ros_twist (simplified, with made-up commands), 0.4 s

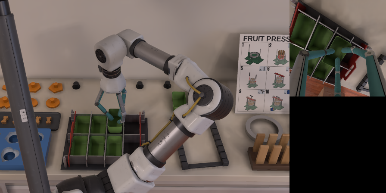R 462 -310 919, -1 -6 -100, -33 -94 6, 24, tips 0 -17 199, 17 9 199, -16 9 198. Base. Camera -563 -7 1980, 69 -27 -67, -34 -94 3

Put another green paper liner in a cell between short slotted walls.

twist: {linear: {x: 0.001, y: 0.000, z: -0.066}, angular: {x: 0.00, y: 0.00, z: 0.00}}
gripper: {position: 0.034}
thumb: {thumb_x: 0.000, thumb_y: 0.000, thumb_z: 0.000}
index: {index_x: 0.000, index_y: 0.000, index_z: 0.000}
middle: {middle_x: 0.000, middle_y: 0.000, middle_z: 0.000}
cmd_vel: {linear: {x: 0.000, y: 0.000}, angular: {z: 0.000}}
